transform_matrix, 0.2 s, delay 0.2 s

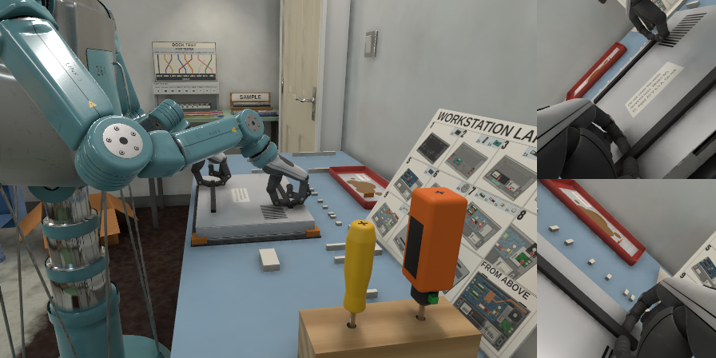R 533 -125 29, 3 3 -100, 100 1 3, 1, tips 19 34 106, 20 57 108, 6 45 63. L 356 48 30, 3 3 -100, -100 0 -3, 1, tips 18 -34 107, 19 -56 108, 6 -45 63. Base. Camera 367 -898 348, 14 94 -30, 99 -14 0
right matrix: -0.006 1.000 0.030 0.533 1.000 0.005 0.029 -0.125 0.029 0.031 -0.999 0.029; gripper: 0.001; thumb: 0.019 0.034 0.106; index: 0.020 0.057 0.108; middle: 0.006 0.045 0.063
left matrix: 0.002 -0.999 0.032 0.356 -1.000 -0.002 0.027 0.048 -0.027 -0.032 -0.999 0.030; gripper: 0.001; thumb: 0.018 -0.034 0.107; index: 0.019 -0.056 0.108; middle: 0.006 -0.045 0.063
base: 0.000 0.000 0.000

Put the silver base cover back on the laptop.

right matrix: -0.008 0.999 0.034 0.533 1.000 0.007 0.031 -0.124 0.030 0.034 -0.999 0.031; gripper: 0.005; thumb: 0.018 0.031 0.106; index: 0.020 0.058 0.108
left matrix: 0.002 -0.999 0.033 0.357 -1.000 -0.001 0.026 0.048 -0.026 -0.033 -0.999 0.031; gripper: 0.005; thumb: 0.018 -0.031 0.107; index: 0.019 -0.059 0.108
